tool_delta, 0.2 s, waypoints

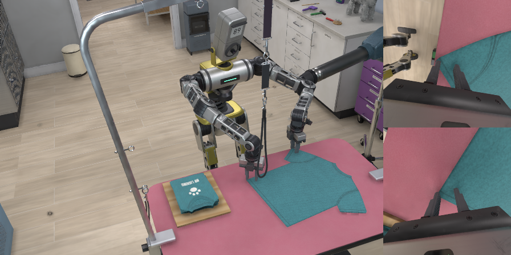R 192 1267 1371, 1 100 0, 93 -1 -36, 33. L 442 1267 1572, 0 100 0, 30 0 -95, 32. Base. Camera 2189, -4 57 82, 100 8 0

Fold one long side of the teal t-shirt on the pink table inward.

R500500505 L500500505500500500500 B500500500
